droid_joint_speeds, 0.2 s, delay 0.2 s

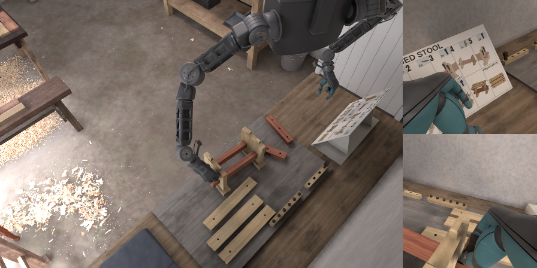R joints 0 66 -33 61 142 -49 -77, 378 -528 955, -11 37 -92, 91 40 6, 0, tips 15 35 124, 16 56 125, 7 44 66, -10 42 59. L joints -49 57 -54 124 -67 -62 133, 57 200 961, 11 -26 -96, -93 -37 -1, 22, tips 16 -21 124, 15 -72 125, 7 -43 74, -10 -40 66. Torso joints 625. Base. Camera 1040 -678 2323, -56 9 -83, 24 97 -6

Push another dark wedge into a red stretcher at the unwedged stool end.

[-0.02, 0.00, 0.00, 0.04, -0.02, 0.07, -0.01, 1.00, 0.000, 0.000, 0.000, 0.000, 0.000, 0.000, 0.000, 0.000, 0.000, 0.000, 0.000, 0.000, 0.00, 0.00, 0.00, 0.00, 0.00, 0.00, 0.00, 0.77, 0.000, 0.000, 0.000, 0.000, 0.000, 0.000, 0.000, 0.000, 0.000, 0.000, 0.000, 0.000, 0.000, 0.000, 0.000, 0.00]
